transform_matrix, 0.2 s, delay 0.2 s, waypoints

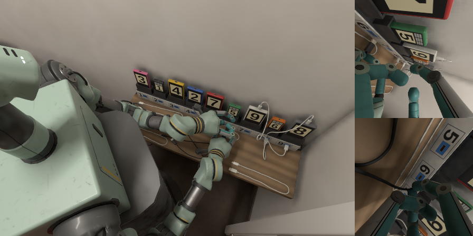R 520 21 846, 67 53 -52, 37 36 85, 12, tips 0 27 100, 7 1 141, -7 1 141. L 532 23 967, 91 -10 -41, 39 57 72, 10, tips 0 0 147, 16 -10 108, -17 -10 109. Base. Camera 206 -245 1705, 17 45 -88, 90 -44 -5
right matrix: -0.643 0.372 0.669 0.520 0.764 0.364 0.532 0.021 -0.046 0.854 -0.519 0.846; gripper: 0.012; thumb: 0.000 0.027 0.100; index: 0.007 0.001 0.141; middle: -0.007 0.001 0.141
left matrix: -0.161 0.389 0.907 0.532 0.813 0.573 -0.102 0.023 -0.559 0.721 -0.409 0.967; gripper: 0.010; thumb: 0.000 0.000 0.147; index: 0.016 -0.010 0.108; middle: -0.017 -0.010 0.109
base: 0.000 0.000 0.000

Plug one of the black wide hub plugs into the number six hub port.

right matrix: -0.644 0.372 0.669 0.512 0.764 0.364 0.533 0.014 -0.045 0.854 -0.519 0.851; gripper: 0.010; index: -0.005 0.000 0.134; middle: 0.006 -0.001 0.134
left matrix: -0.171 0.374 0.911 0.532 0.788 0.607 -0.101 0.027 -0.591 0.701 -0.399 0.965; index: 0.016 -0.010 0.109; middle: -0.017 -0.010 0.108
base: 0.000 0.000 0.001
